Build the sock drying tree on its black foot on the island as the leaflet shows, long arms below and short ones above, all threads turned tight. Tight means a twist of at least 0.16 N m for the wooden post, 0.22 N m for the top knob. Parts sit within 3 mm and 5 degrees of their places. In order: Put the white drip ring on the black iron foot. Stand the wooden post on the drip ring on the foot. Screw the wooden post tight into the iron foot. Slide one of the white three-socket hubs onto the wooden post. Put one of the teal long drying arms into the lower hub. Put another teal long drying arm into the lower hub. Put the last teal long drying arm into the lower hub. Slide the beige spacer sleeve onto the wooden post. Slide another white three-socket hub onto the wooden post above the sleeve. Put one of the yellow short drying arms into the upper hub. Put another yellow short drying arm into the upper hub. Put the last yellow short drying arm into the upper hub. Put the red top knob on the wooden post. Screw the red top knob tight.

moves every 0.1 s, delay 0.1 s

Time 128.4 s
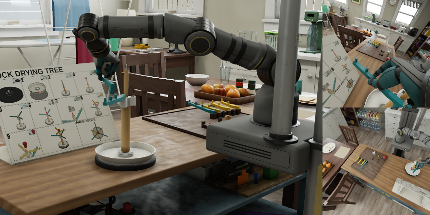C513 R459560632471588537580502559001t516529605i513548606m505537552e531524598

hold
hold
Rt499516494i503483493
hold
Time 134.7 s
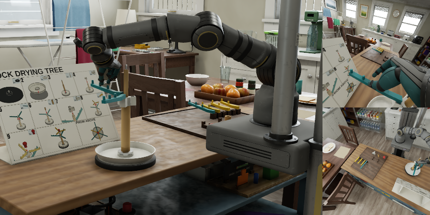C513 R460562633470585544573490567008t513525605i513554606m505537553e535519591

R522460540499510500500m500500505
R526462550498511500500m500500505
R528465556498510500500m500500502
R530471560498508500500m500500502
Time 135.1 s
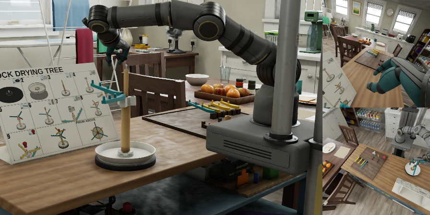C513 R467548646475585546581492559014t513521605i513559605m505536560e537512597

R530477563499506500500
R531485565499503501500
R531492566499501501500m500501501
R531500566499499501500
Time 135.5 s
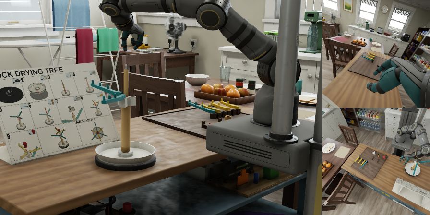C513 R478539670479586546585493552014t513521605i513559605m505536562e541505606

R531507565499497500500
R533513564498496500500
R534519562498495500500
R535524560498495501500
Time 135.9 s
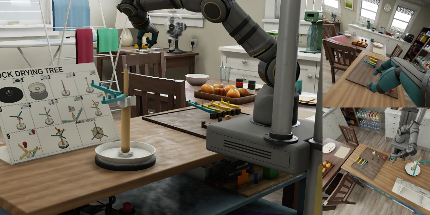C513 R490541694477587543584495554015t513521605i513559605m505537562e545501614

R535529558499495501500
R536533555499496500500
R537536553499496500500
R537539551498497500500
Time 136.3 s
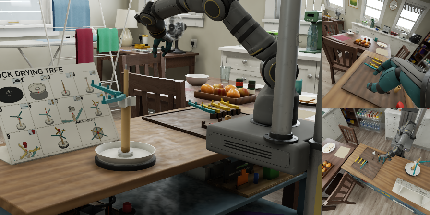C513 R503551716475588540581496559015t513521605i513559605m505537562e547500622

R538541549
R538543547499498501500
R538544546499498501500
R537546545499498501500
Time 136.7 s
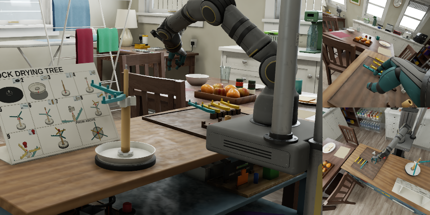C513 R517566735474589537579498562015t513521605i513559605m505537562e546505633

R537547544
R537548543500498501500
R537548543500498501500
R536547542500498501500
